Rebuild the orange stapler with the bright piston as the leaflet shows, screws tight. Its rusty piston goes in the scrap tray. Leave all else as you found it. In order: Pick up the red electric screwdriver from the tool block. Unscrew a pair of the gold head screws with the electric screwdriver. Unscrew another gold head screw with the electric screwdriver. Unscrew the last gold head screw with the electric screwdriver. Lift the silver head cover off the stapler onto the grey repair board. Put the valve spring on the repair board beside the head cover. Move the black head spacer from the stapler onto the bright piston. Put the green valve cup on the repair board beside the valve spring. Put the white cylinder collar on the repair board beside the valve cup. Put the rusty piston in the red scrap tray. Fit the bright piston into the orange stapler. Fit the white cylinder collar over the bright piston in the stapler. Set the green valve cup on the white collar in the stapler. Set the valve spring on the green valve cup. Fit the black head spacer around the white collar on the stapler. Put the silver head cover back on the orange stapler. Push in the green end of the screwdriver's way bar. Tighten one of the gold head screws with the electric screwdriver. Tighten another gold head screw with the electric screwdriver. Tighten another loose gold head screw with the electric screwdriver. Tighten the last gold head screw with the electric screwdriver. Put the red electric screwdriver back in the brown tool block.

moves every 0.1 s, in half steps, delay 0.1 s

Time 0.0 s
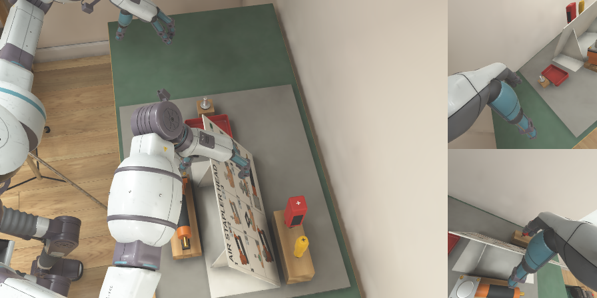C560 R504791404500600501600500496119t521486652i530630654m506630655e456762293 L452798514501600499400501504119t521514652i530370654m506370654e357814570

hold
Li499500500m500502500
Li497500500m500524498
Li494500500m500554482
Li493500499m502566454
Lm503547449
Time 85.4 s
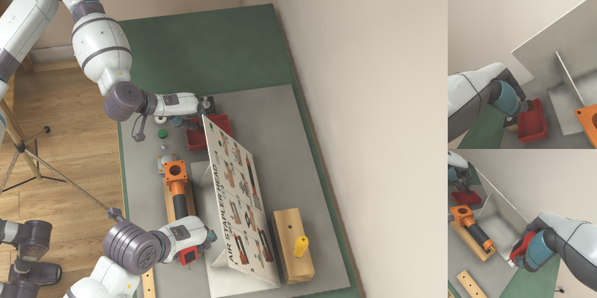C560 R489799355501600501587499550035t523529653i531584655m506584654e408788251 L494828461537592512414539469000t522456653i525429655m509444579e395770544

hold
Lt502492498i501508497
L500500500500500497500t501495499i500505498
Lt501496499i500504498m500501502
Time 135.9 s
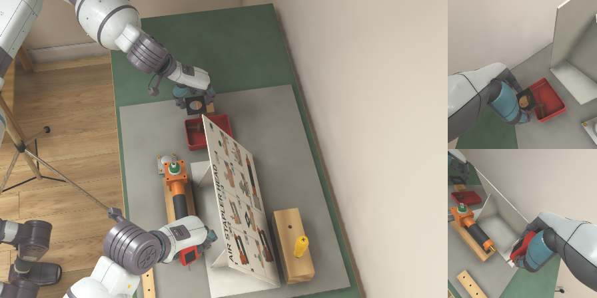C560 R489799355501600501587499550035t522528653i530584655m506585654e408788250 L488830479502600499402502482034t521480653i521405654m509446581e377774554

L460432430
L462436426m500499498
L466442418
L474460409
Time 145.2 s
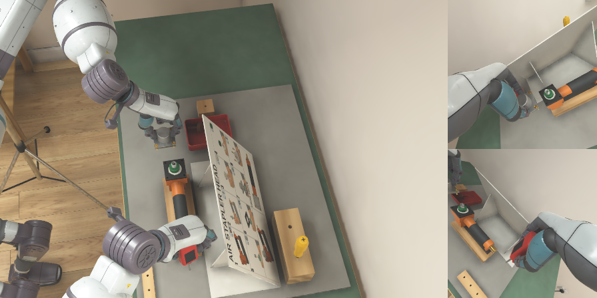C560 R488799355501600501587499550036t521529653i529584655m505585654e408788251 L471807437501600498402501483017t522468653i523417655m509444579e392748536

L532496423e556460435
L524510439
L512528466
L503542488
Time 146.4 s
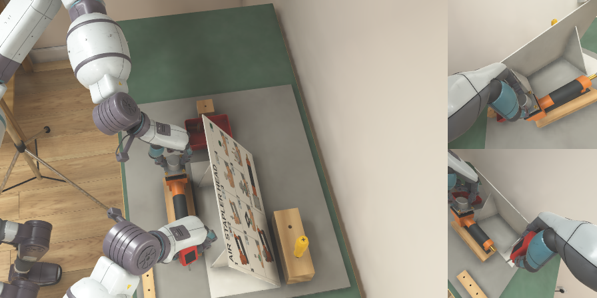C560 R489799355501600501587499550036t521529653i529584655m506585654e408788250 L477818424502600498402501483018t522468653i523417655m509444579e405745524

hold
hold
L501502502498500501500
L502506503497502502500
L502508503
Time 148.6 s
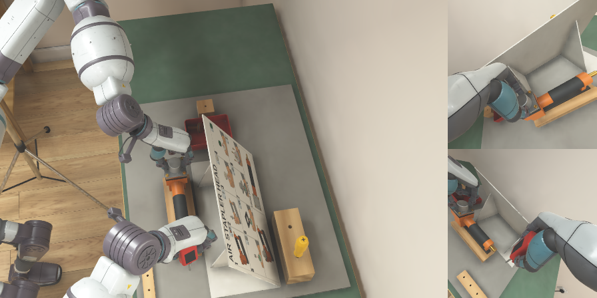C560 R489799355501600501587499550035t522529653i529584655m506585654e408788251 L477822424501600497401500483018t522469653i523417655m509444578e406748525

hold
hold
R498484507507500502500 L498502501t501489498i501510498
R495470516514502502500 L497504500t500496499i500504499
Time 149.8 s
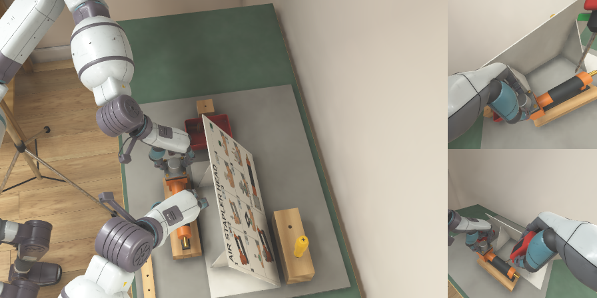C560 R482784377493589545590487541035t522529653i529584655m506585654e410792252 L477821424500600497401500483030t522477653i522408655m509445582e405747525

R480502566532502506500 L497434492492498496500t499511500i499490500m500500508
R482502559529502505500e505524504 L492430486486496491500t500509500i500492500m500501506
R487500545522504503500e503520500 L487432480478494487500t500505500m500501505
R489500531515502504500e503516500 L484438472471492482500i500497500
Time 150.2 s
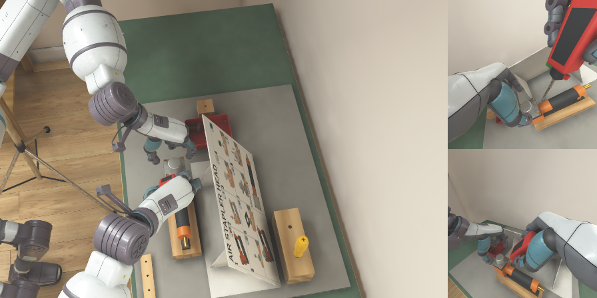C560 R478784390491578562592483536035t522529653i529584655m506585654e412798253 L476806421507599487402504481047t521488653i521397655m509446591e400744528

R494500515 L483440470468492481500m500500502
R500498503503500500500 L483440468468492481500
L483442468467492483500e483510518
L483444468468492481500e488510517
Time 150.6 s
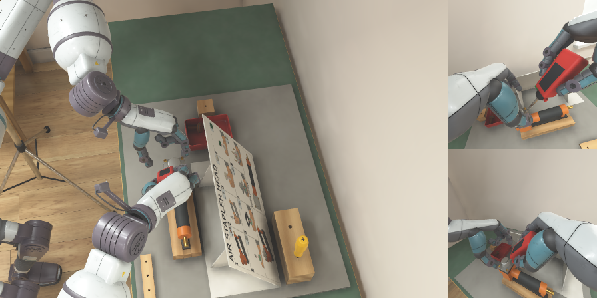C560 R477784392490576565592482535035t522529653i529584655m506585654e412799254 L473795414520593468404512473048t522489653i521396655m509446593e396745531

L485454471472492483500e494506509
L493468470476494485500
L501498472484496492500
L509518476492498496500
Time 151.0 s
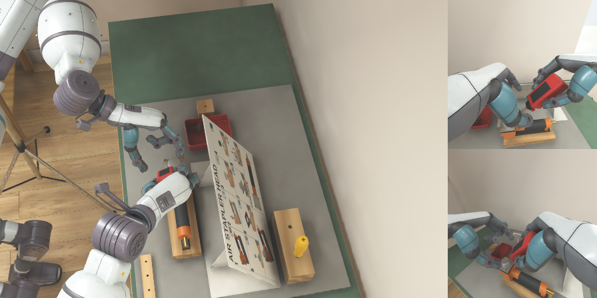C560 R477784392490576565592482535035t522529653i529584655m506585654e412799253 L472785407533582453408517466048t522489653i521396655m509446593e395746533

L508520484
hold
hold
hold
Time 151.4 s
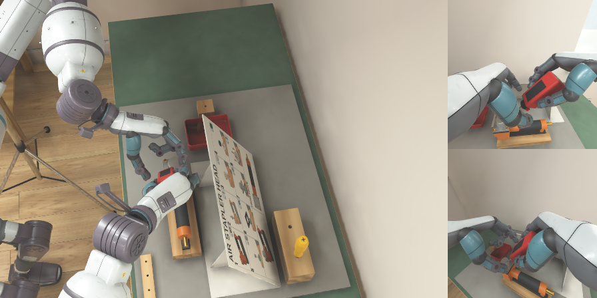C560 R477784392490576565592482535035t522529653i529584655m506585654e412799253 L473788404534581452408517465048t522489653i521396655m509446593e398746531

hold
L505512494
L509524488
L505528486
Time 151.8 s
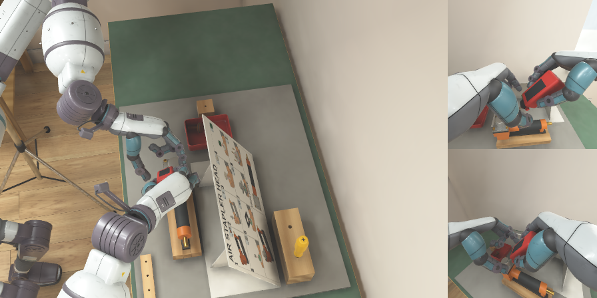C560 R477784392490576565592482535035t522529653i529584655m506585654e412799253 L474791403534581452408517465048t522489653i521396655m509446593e400746529

L498520487
L490510490
L485504494
L484504495
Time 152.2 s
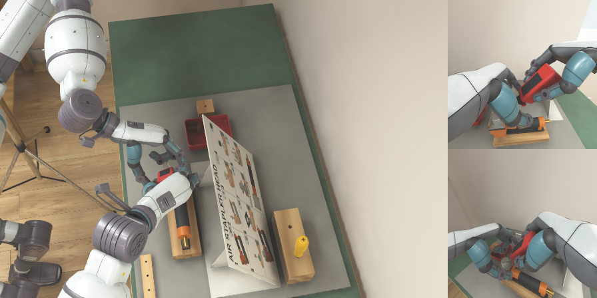C560 R477785392490576564592482535035t522529653i529584655m506585654e412799253 L472794401534581452408517465049t522489653i521393655m509446593e401746528

L485504494i500503500
L489502496498502501500i500505500
R500498500
L498500501500500500500
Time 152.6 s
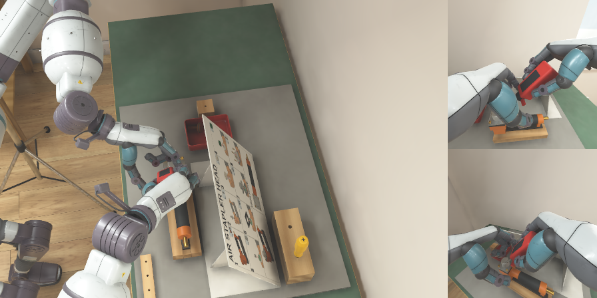C560 R477784392489576564592482536035t522529653i529584655m506585654e412799253 L470794400533581451408517465049t521489653i521394655m509446593e401746528

hold
Li501504500
R500498500 L500498500
R498492511493502498500 L500490507i501505500
R495488524483502498500 L501480514
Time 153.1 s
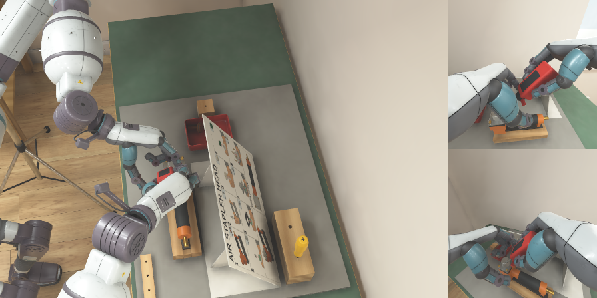C560 R477784392489576564592483536035t522529653i529584655m506585654e412799254 L471794400534581451408517465049t522489653i521394655m509446593e401746528

R491482542472502496500 L491464524
R490478550465502494500 L484456535500502500500e463508533
R490474553462502493500 L488466544502506499500e461526545
R490474553462504493500 L498490554506514498500
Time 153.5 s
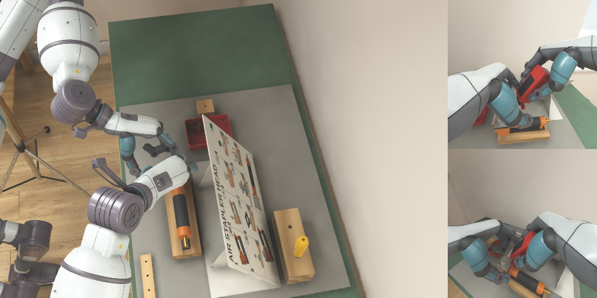C560 R476782399492586550592486537035t522528653i530584655m506585654e420788262 L469788405533581451408517465048t522489653i522396655m509446593e396746532

R491476554460504493500 L511516567508522497500i500503500
R489478556461502495500e532408589 L519536581509528496500
R489478556462502493500e525412589 L523546593512532496500i500498500
R490482550465502494500e520424585 L524548597512534496500i500497500
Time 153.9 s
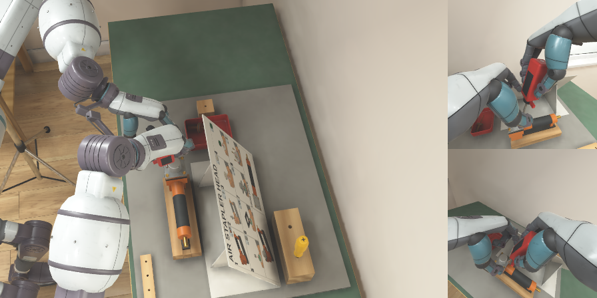C560 R474777410497598522592494539035t522529653i530584655m506585654e429766284 L471791421527584452404521484046t522489653i522399655m509446593e382763549

R492508536474502495500e514450565 L524548597512534496500
R495536524482502496500e511480542 L524548597512536496500
R497546510490500497500e508504514 L527548595512536496500
R500540503e507514502 L527548595512534496500
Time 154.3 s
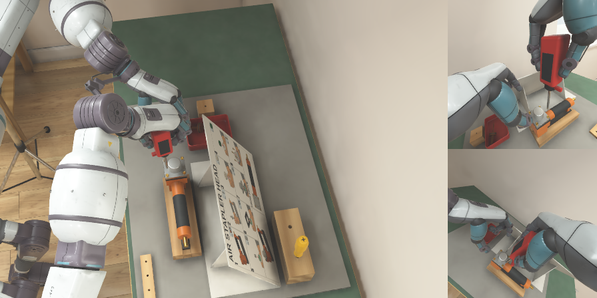C560 R472780417500600505593498538035t522529653i530584655m506585654e431760293 L475801440518587454403524508048t522489653i522396655m509446593e371777557

R500522497e502510496 L525548596514534495500
L524548595514534495500
L522546591512534496500
L520542583512532496500
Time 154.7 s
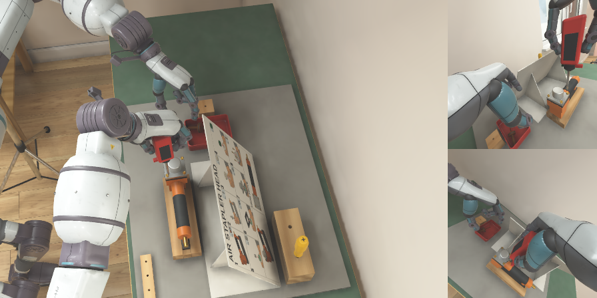C560 R472786417501600503592498538035t522529653i530584655m506585654e432762293 L480811460511591459410526534048t522489653i522396655m509446593e363788561

L517534565509524496500
L511522544508516497500
R500498500 L504510522504508499500
hold
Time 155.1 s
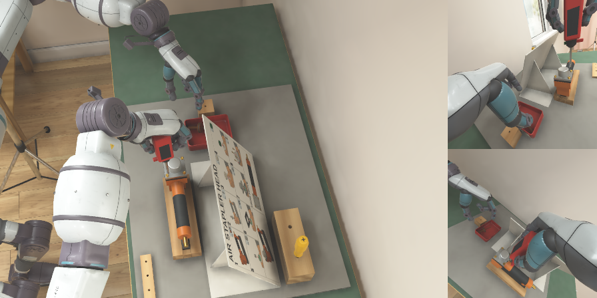C560 R472786417501600504592498538035t522529653i530584655m506585654e432762293 L483819476506593464419526552048t522489653i522396655m509446593e362791562

L500500500
hold
hold
R498502501500502503500
R495504504498502504500
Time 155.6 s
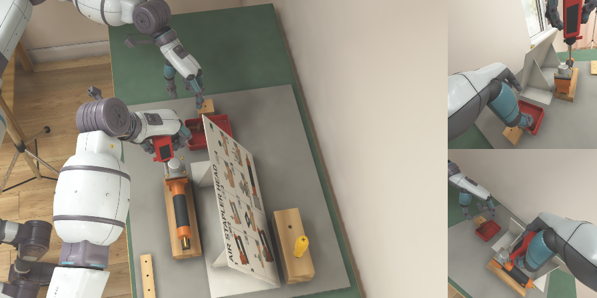C560 R472786417500600503593499538035t522529653i530584655m506585654e432762293 L483819476506593464419525552048t522489653i522396655m509446593e362791562

R497504502
R498504501
R499504498
R499506498
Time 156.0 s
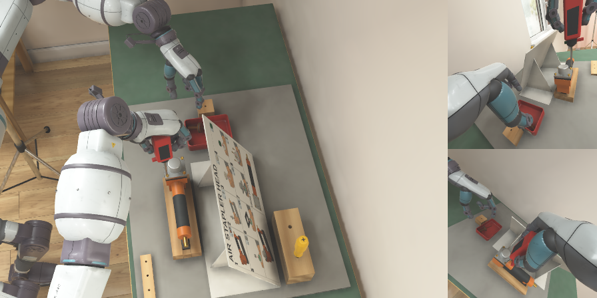C560 R472788417499600503593500537035t522529653i530584655m506585654e433762294 L483819476506593464419525552048t522489653i522396655m509446593e362791562

R500506500
R500510500
R500514500
R500518500
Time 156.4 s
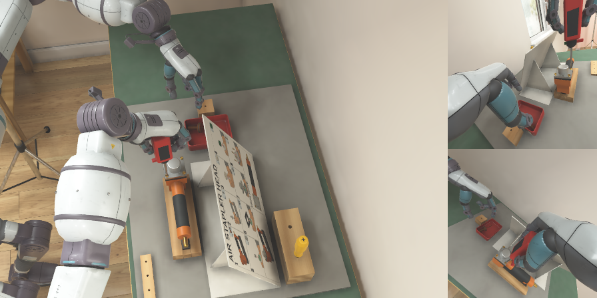C560 R472788417499600503593499537035t522529653i530584655m506585654e433763294 L483819476506593464419525552048t522489653i522396655m509446593e362791562

hold
hold
R504518499
hold
